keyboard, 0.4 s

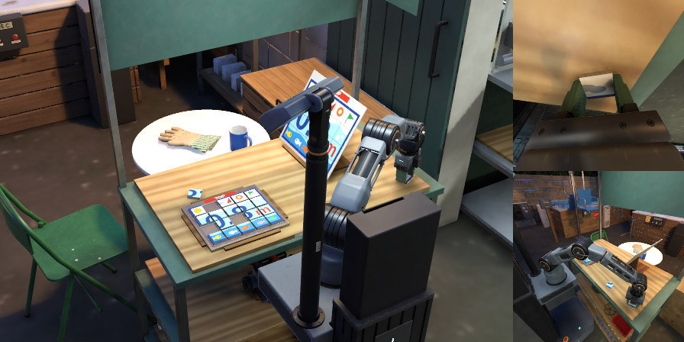R 526 1383 1964, 0 100 -1, 62 1 78, 45. Base. Camera 1419, 0 57 82, 100 1 0

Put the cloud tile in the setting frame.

> a4 r25 s1 x9
